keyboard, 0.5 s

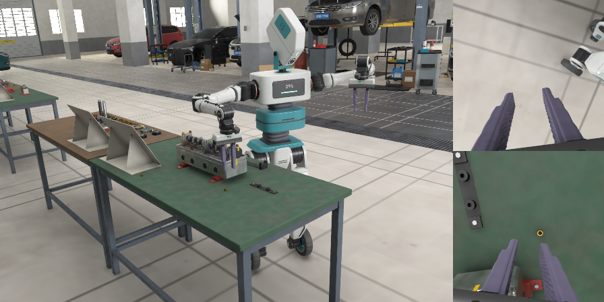R -20 645 1777, 1 100 1, -92 1 -39, 34. L 717 491 2185, 0 100 0, -91 0 42, 44. Base. Camera 763, -1 30 95, 100 5 0

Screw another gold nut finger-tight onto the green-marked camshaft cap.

R> a20 f62 s10 q17
